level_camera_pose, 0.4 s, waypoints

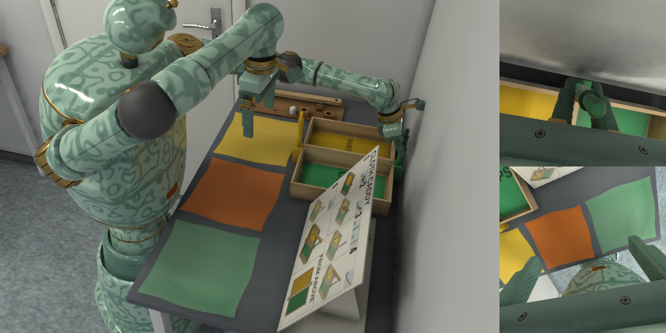R 21 573 813, 0 100 0, -39 0 -92, 110. L 458 859 1042, 42 90 -12, -28 0 -96, 19. Base. Camera 971, 0 66 75, 100 0 0
R505643453500600500461500408110 L615715511542590488472500404019 B500500500

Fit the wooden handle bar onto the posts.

L614715510541590488472500404036
